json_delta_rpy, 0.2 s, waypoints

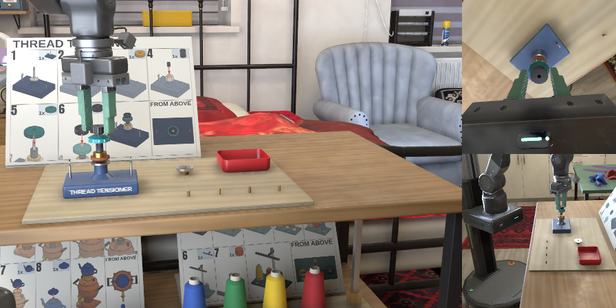R 527 23 129, 0 0 -100, -3 -100 0, 38. Camera -282 -607 328, 88 40 -24, 42 -91 0

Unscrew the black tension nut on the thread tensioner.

{"arm": {"position": {"x": 0.0, "y": 0.3, "z": -0.2}, "rotation": {"roll": 0.0, "pitch": 0.0, "yaw": -0.8}, "grip": 0.39}}
